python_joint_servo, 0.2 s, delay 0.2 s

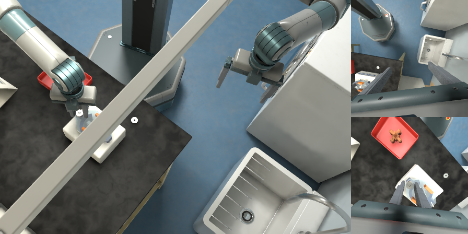R joints 86 9 -94 75 -93 84 -130, 669 18 129, 0 0 -100, -27 96 0, 33. L joints 113 74 -95 107 -79 104 -146, 503 489 335, 1 0 -100, 0 100 0, 128. Torso joints 759. Camera 1070 331 1282, -40 0 -92, -30 94 13
right.servo_j([1.499, 0.165, -1.634, 1.312, -1.625, 1.474, -2.266])
right.gripper.move(0.033)
left.servo_j([1.967, 1.291, -1.662, 1.868, -1.385, 1.807, -2.546])
left.gripper.move(0.128)
torso.move(0.759)

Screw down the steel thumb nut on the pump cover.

right.servo_j([1.504, 0.166, -1.640, 1.310, -1.615, 1.471, -2.879])
right.gripper.move(0.014)
